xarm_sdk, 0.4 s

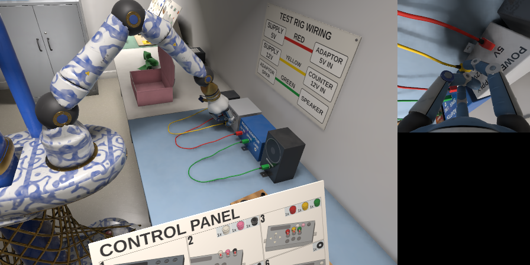R 659 88 46, 46 -1 -89, 89 -1 46, 15, tips 0 24 114, 11 0 142, -12 0 142. Base. Camera 230 -736 669, 28 75 -60, 95 -32 4
arm.set_servo_cartesian([658.9, 88.1, 45.8, 152.6, -0.1, 89.2])
arm.set_gripper_position(91)
arm.move_thumb(0.0, 24.2, 113.5)
arm.move_index(11.0, 0.3, 141.8)
arm.move_middle(-11.7, -0.3, 142.0)
base.move(0.0, 0.0, 0.0)

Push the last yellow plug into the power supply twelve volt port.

arm.set_servo_cartesian([664.0, 86.9, 45.1, 152.1, -0.2, 89.2])
arm.set_gripper_position(113)
arm.move_thumb(0.0, 24.3, 114.4)
arm.move_index(-13.8, -1.8, 126.1)
arm.move_middle(13.5, -2.4, 126.2)
base.move(-0.1, 0.0, 0.0)
